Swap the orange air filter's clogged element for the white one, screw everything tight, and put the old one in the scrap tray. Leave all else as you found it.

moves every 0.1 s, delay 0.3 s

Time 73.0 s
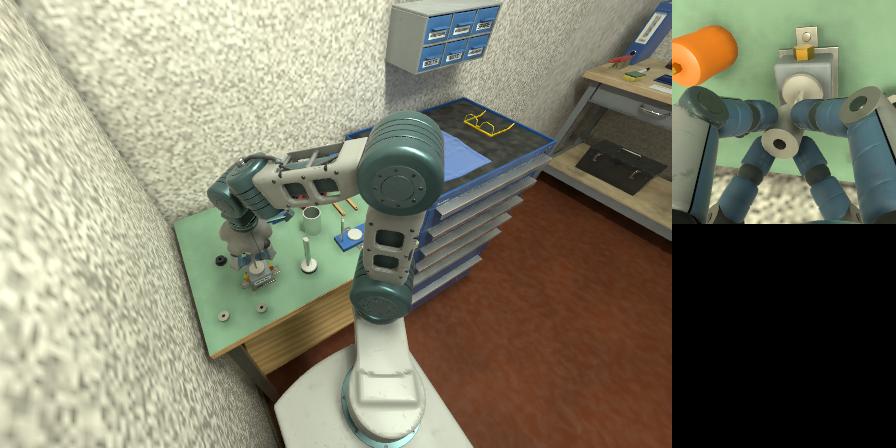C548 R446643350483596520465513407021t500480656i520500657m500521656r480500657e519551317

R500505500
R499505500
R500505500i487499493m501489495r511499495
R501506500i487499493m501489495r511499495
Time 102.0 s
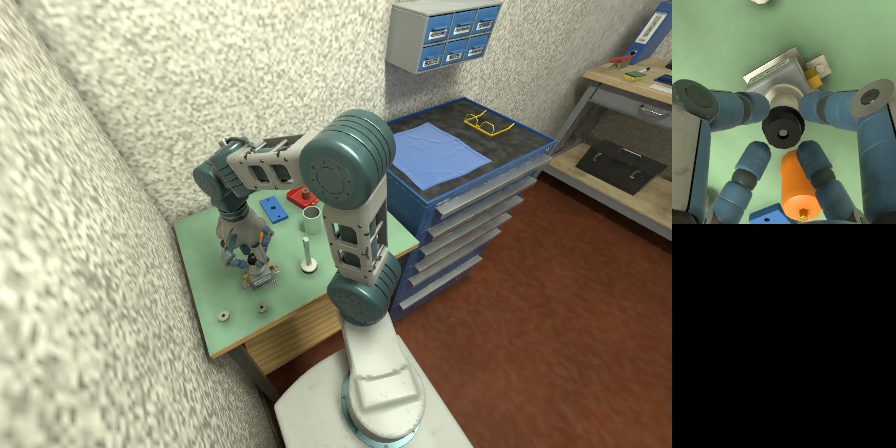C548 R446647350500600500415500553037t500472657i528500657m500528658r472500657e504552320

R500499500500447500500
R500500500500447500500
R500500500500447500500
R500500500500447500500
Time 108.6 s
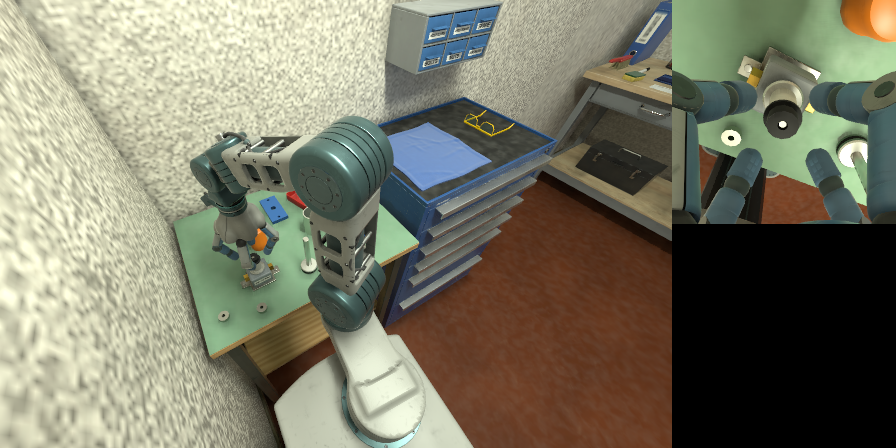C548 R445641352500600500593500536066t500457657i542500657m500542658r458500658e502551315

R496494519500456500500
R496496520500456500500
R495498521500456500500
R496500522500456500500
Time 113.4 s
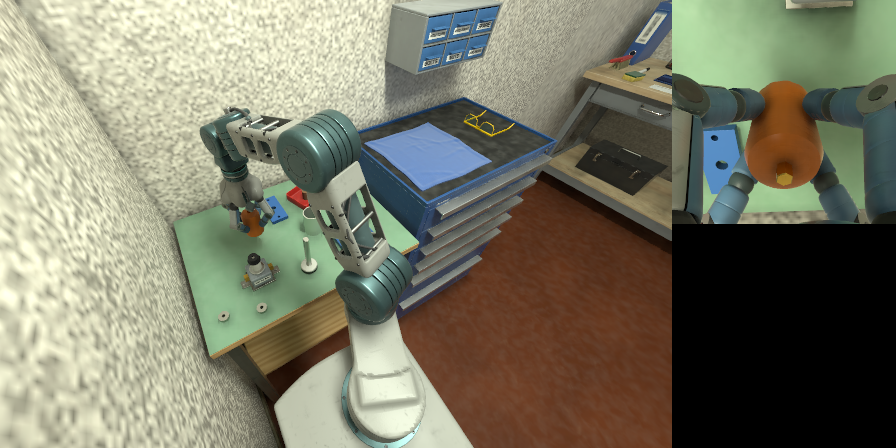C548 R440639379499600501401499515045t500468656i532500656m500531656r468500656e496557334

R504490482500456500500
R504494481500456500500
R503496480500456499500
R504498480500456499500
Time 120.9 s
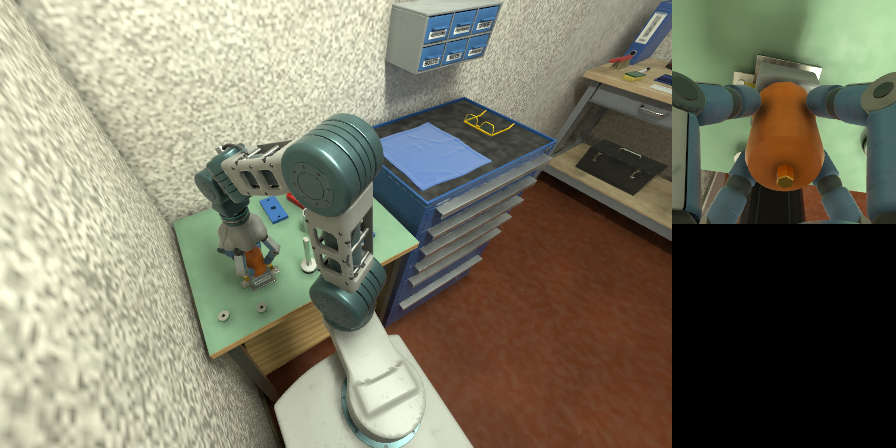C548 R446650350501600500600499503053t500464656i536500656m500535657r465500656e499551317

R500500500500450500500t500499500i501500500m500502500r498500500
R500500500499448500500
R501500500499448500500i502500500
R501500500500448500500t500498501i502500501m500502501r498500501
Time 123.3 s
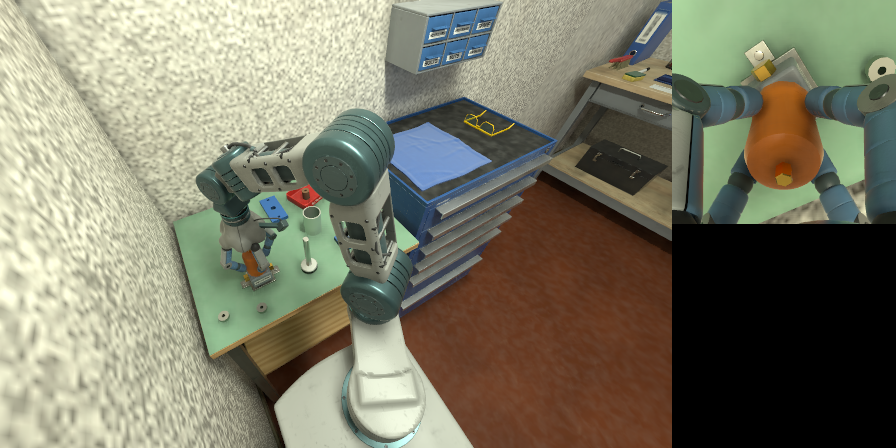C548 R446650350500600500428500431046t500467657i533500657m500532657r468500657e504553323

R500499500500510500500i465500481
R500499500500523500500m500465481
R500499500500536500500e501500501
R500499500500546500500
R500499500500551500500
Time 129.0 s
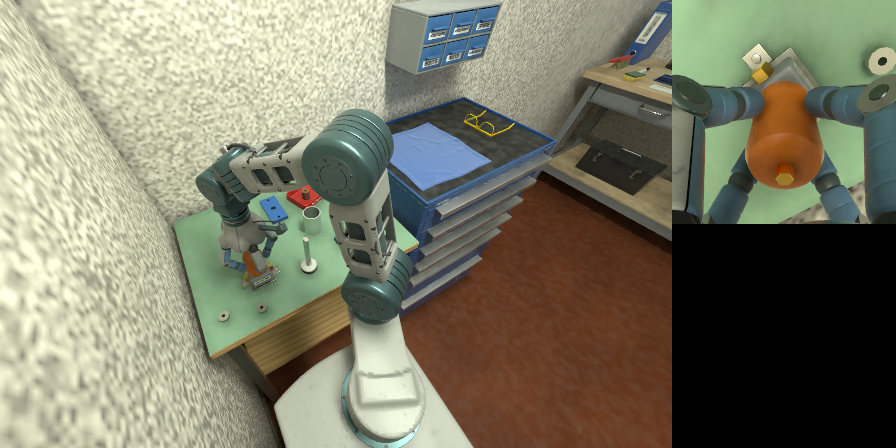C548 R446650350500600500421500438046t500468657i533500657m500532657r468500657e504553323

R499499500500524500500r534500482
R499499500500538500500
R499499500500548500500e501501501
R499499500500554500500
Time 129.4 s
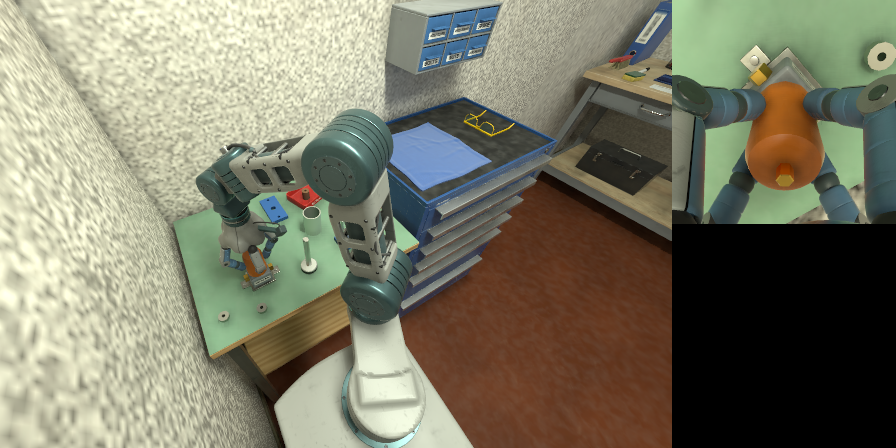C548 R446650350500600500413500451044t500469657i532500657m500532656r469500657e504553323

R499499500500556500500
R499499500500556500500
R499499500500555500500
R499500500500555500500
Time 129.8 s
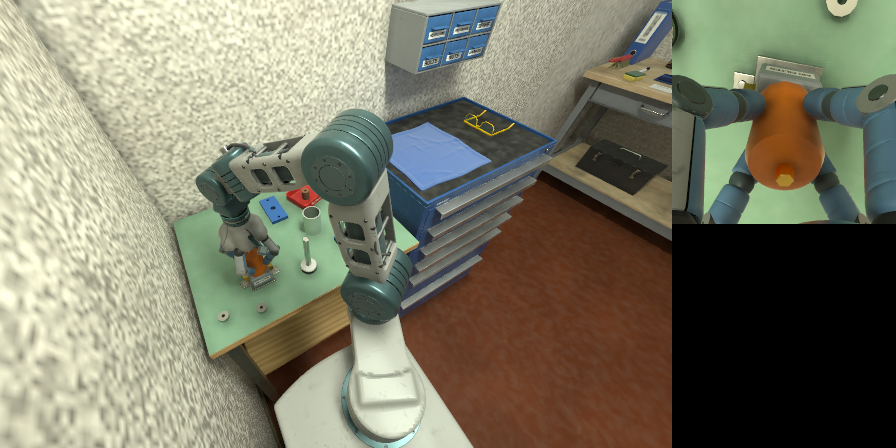C548 R446650350500600500403500525044t500468657i532500657m500532656r469500657e504553323

R499499500500555500500
R499499500500555500500
R499499500500555500500
R499499500500555500500
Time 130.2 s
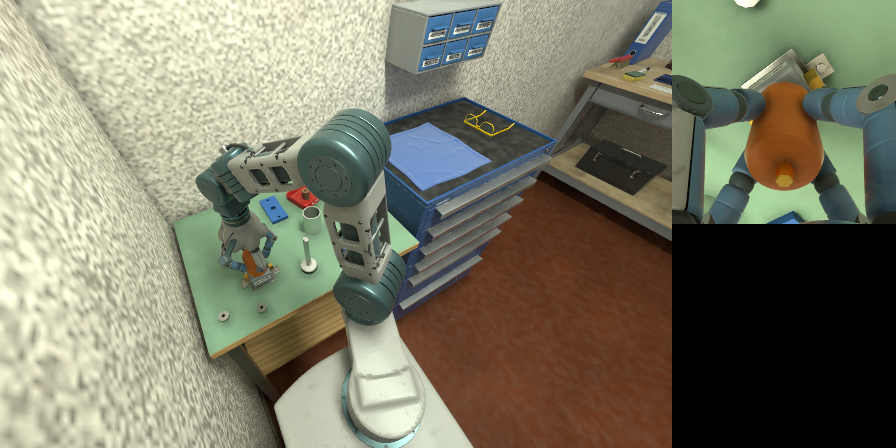C548 R446650350500600500452500588044t500469657i532500656m500532656r469500657e503552322

R499499500500555500500
R499499500501549500500
R499499500501540500500e500499499
R499499501500529500500
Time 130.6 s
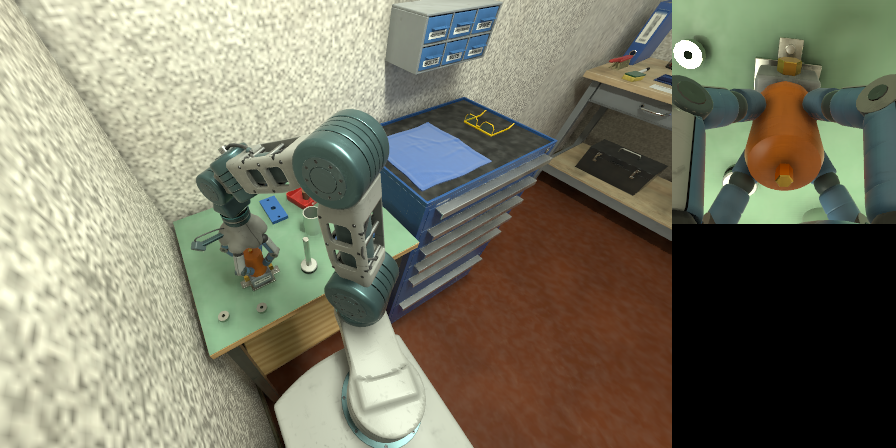C548 R446650350500600500531500595044t500469657i532500656m500532656r469500657e501552320

R499499501500520501500
R499499501500514501500
R499499501500511500500
R499499501500509500500
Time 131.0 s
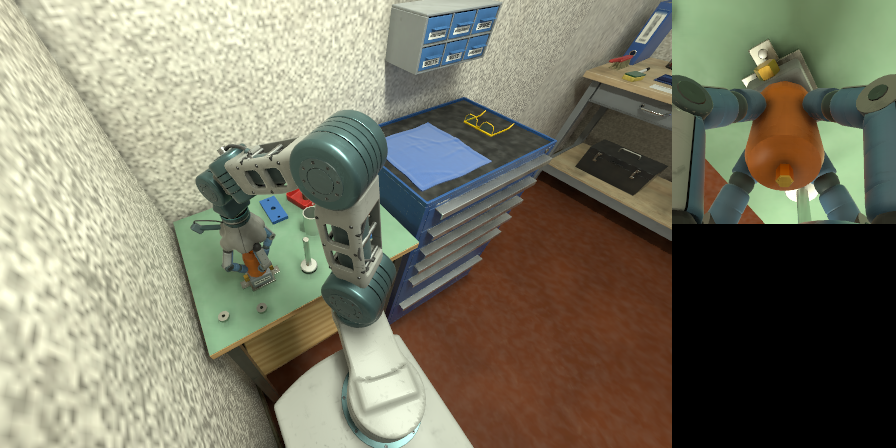C548 R446651350500600500570500571044t500469656i532500656m500532656r469500657e501552320

R499499501500508500500
R499499501500507501500
R499499501500507500500
R499499501500506500500
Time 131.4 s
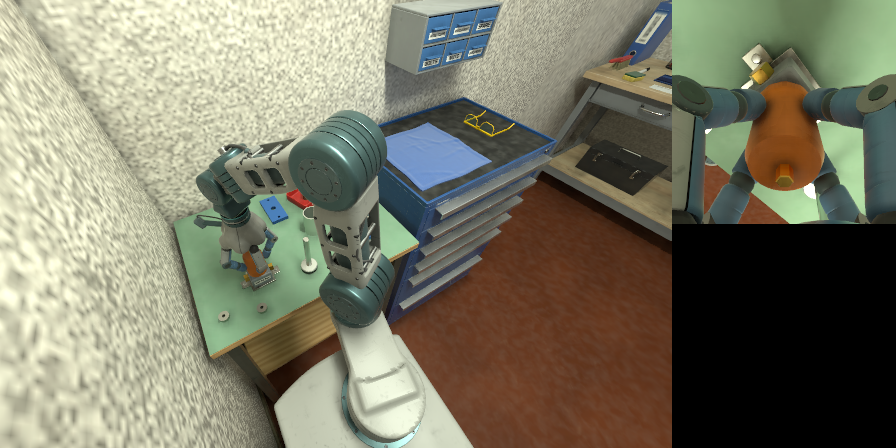C548 R446651350500600500580500561044t500469656i532500656m500532656r469500657e501552319

R499499501500504500500
R499499501501503501500
R499499501501503501500
R499499501500503500500
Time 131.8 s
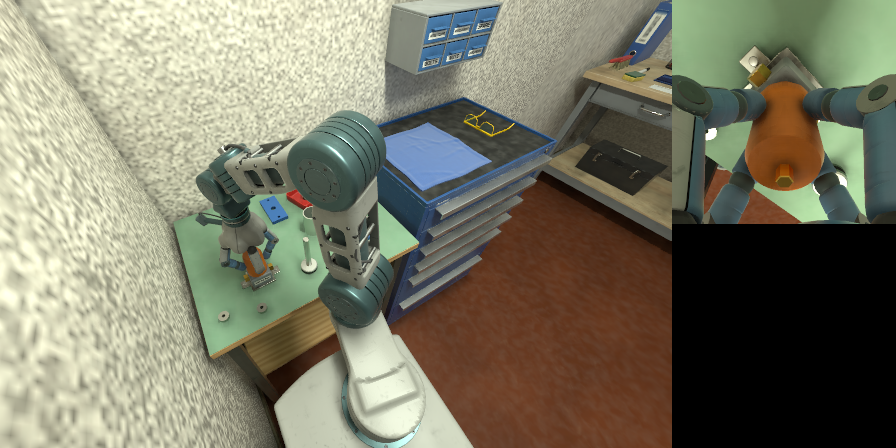C548 R446651350501600499584500554044t500469656i532500656m500532656r469500657e500552319

R499499501500503500500
R499499501500503500500
R499499501500503500500
R499499501500503500500
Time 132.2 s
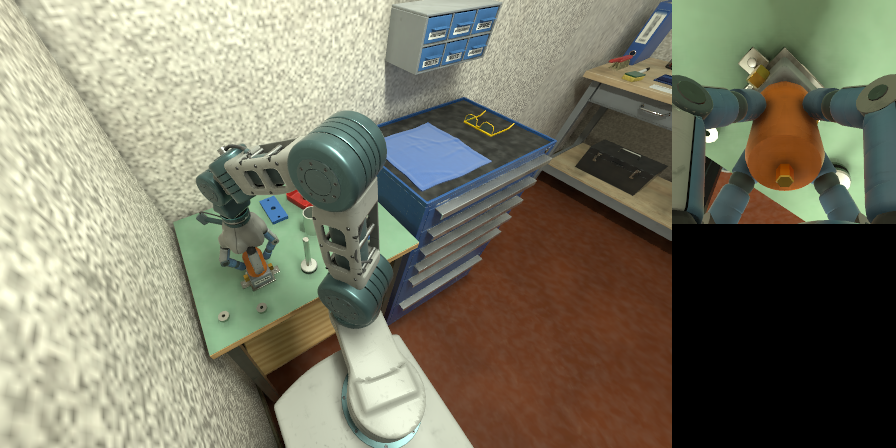C548 R446651350500600500586500551044t500469656i532500656m500532656r469500657e501551319

R499499501500504501500
hold
R499499501500503500500
R499499501500505500500
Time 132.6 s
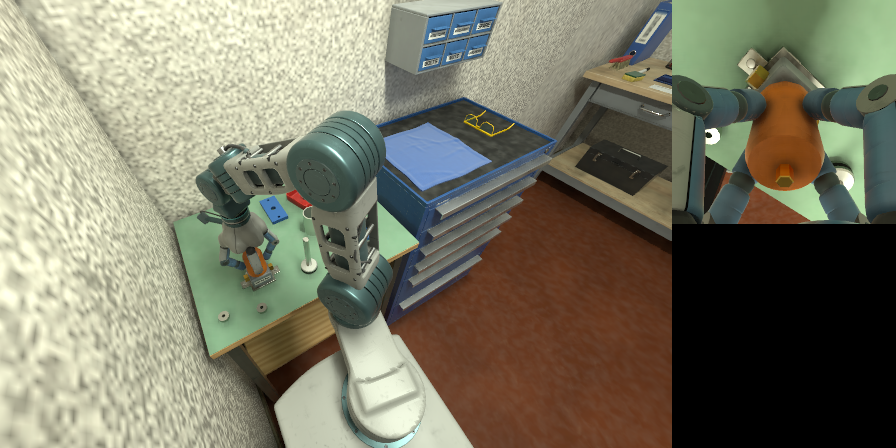C548 R446651350500600500588500548044t500469656i532500656m500532656r469500657e501551319

R499499501500507500500
R499499501501507500500
R499499501501508500500
R499499501500508501500
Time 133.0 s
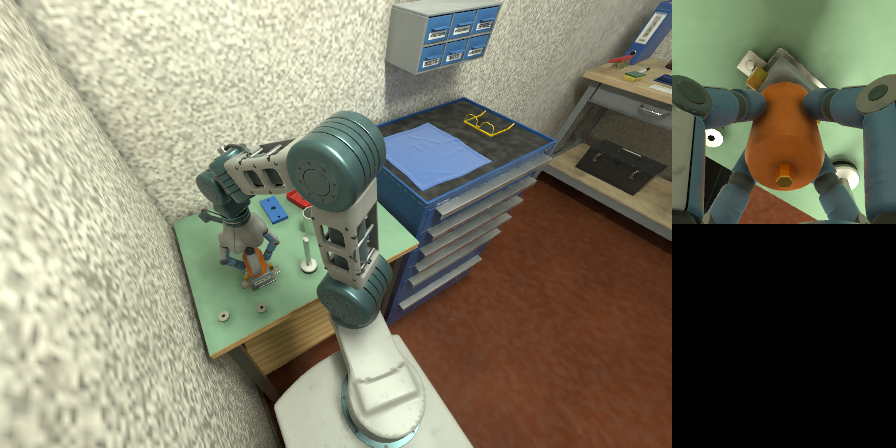C548 R446651350500600499590500543044t500469656i532500656m500532656r469500657e500551319

R500500500500499500500
hold
hold
hold
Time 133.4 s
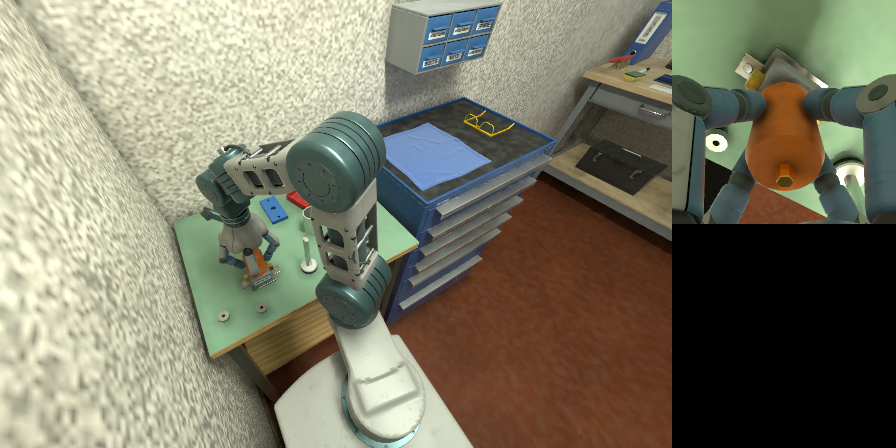C548 R446651350500600500592500540044t500469656i532500656m500532656r469500657e500551318

hold
R500500500500501500500t500516493i474500488m501475488r525500488
Rt500505498i492500497m500492497r508500497
Rt500499500i501500500m500501500r499500500
Rt500497500i503500500m500503500r497500500
Rt500495500i505500500m500505500r494500500
Rt500491500i508500500m500508500r491500500
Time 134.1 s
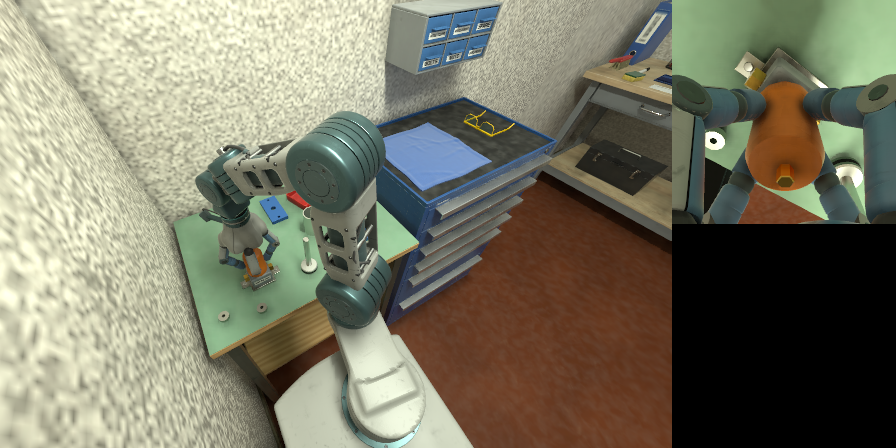C548 R446651350501600500591499541047t500468657i533500657m500533657r467500657e500551318

Rt500492501
Rt500495501i504500501m500504501
R500497500t500493501i508500501m500507501r492500501
R500486500t500490500i510500500m500510500r490500500
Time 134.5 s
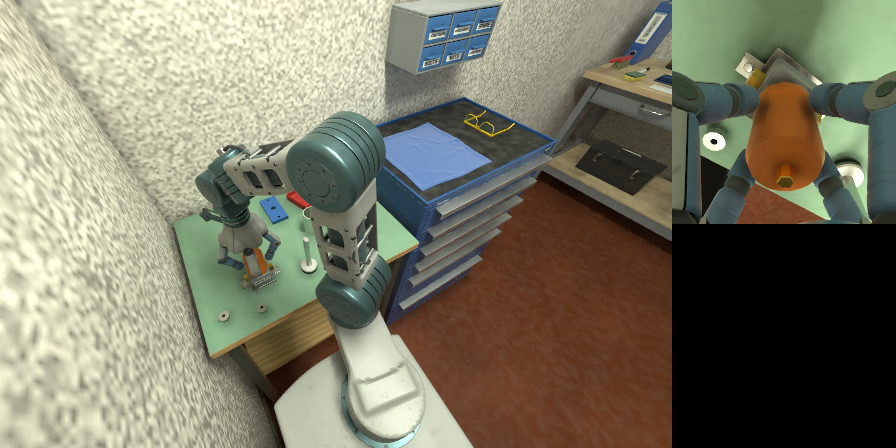C548 R446651350501600500592499540062t500459657i540500657m500540657r460500657e500551318

R500472500
R500456500i506500500r494500500
R503446497501497501500m500503500
R511448488506489505500
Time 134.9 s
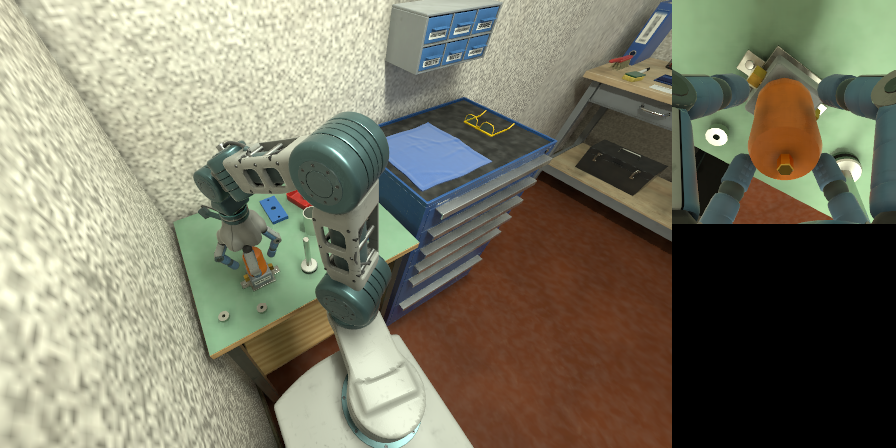C548 R446645350500600500592500540080t500450657i549500657m500549657r451500657e503551317

R519457478511480508500
R524470473514476509500
R522481475514477508500
R517490481511483506500e545521511
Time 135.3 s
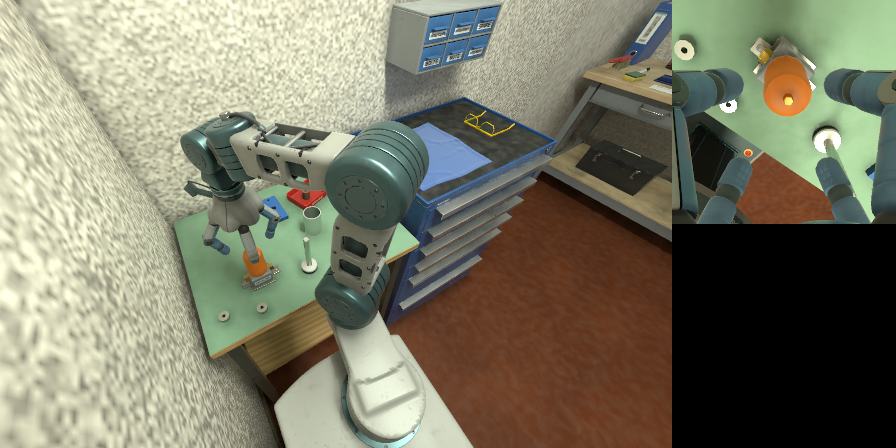C548 R450624346492599508584502554085t500448657i552500657m500552657r448500657e519552308

R512494488508489503500e526517519
R506498495504494501500
hold
hold
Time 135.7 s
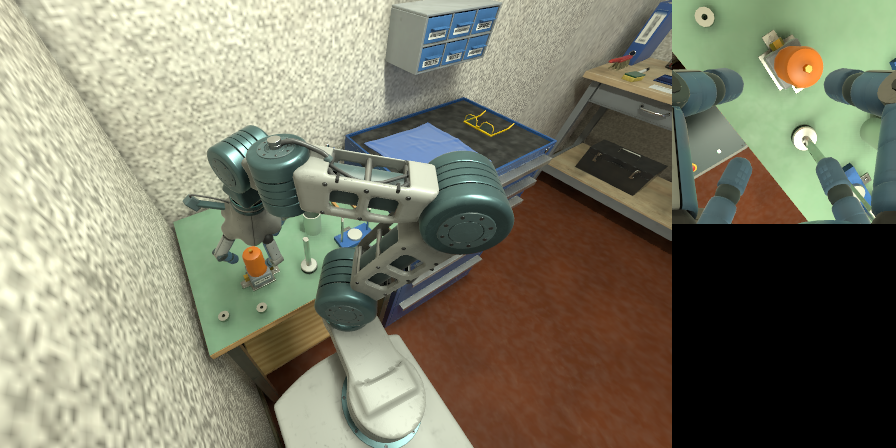C548 R457618338478595521568499574085t500448657i552500658m500552657r448500657e539561310

R500500500
hold
hold
hold
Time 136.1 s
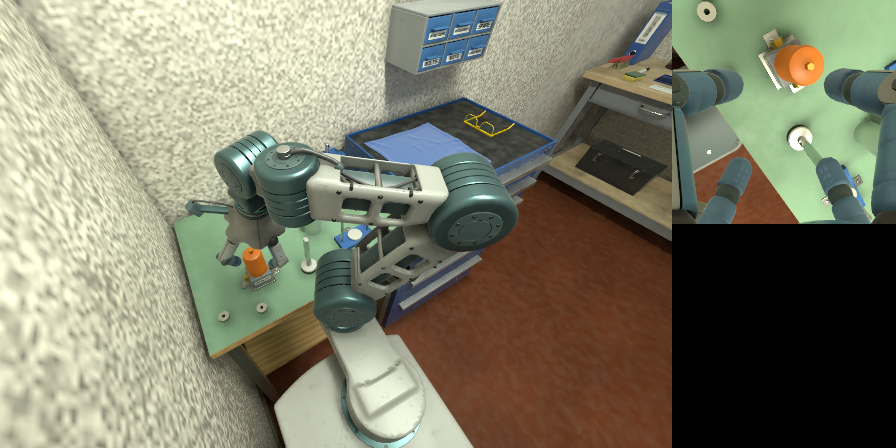C548 R457618338478595522566498575085t500448657i552500658m500552657r448500657e540561311

hold
hold
hold
hold
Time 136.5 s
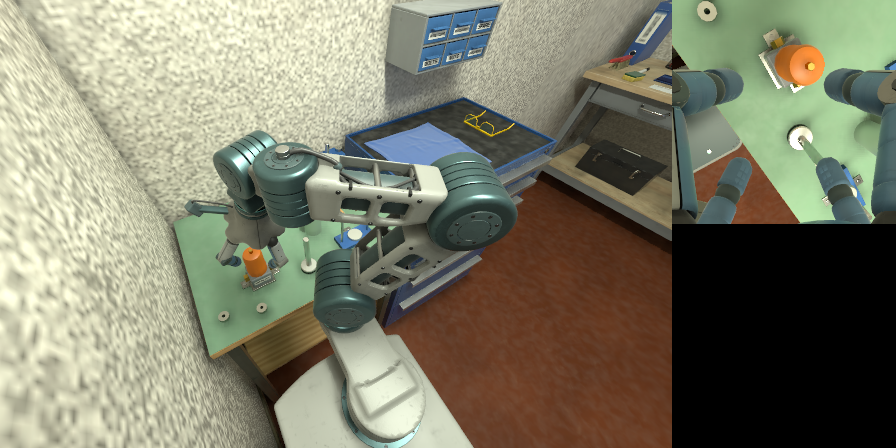C548 R457618337478595522566498575085t500448657i552500658m500552657r448500657e540561311

hold
hold
hold
hold
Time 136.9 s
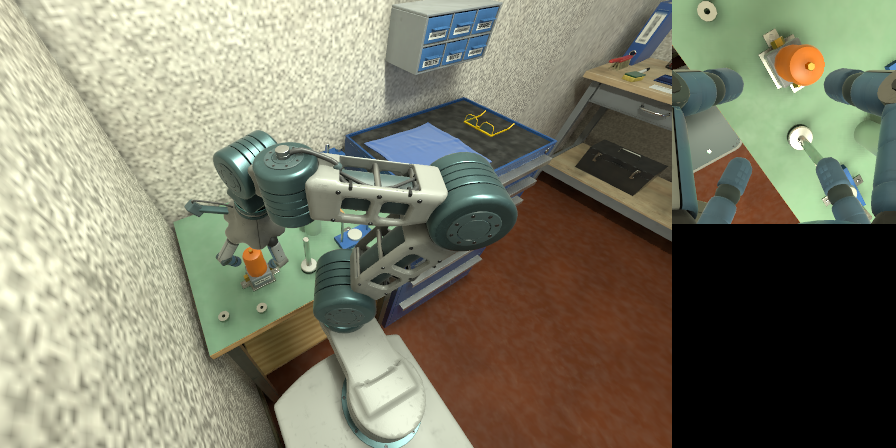C548 R457618337478595522566498575085t500448657i552500658m500552657r448500657e540561311

done
